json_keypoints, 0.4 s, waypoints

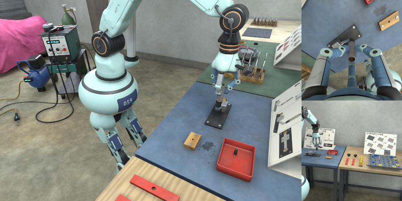R 521 56 152, 1 0 -100, -85 -53 -1, 17, tips 0 -16 146, 14 8 146, -15 9 146. Base. Camera 701 -571 518, -54 64 -55, 78 62 -4
{"arm": {"points": [520.2, 56.8, 272.3, 537.3, 66.3, 152.4, 505.7, 46.4, 152.2], "thumb": [0.0, -16.3, 146.0], "index": [14.2, 8.5, 146.4], "middle": [-14.9, 8.6, 146.0]}, "base": [0.0, 0.0, 0.000]}

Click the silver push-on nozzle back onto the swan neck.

{"arm": {"points": [520.8, 56.8, 263.3, 531.1, 62.4, 143.4, 511.9, 50.3, 143.3], "thumb": [0.0, -2.5, 139.2], "index": [-5.6, -1.9, 135.4], "middle": [4.0, -1.4, 136.1]}, "base": [-0.1, 0.0, 0.000]}
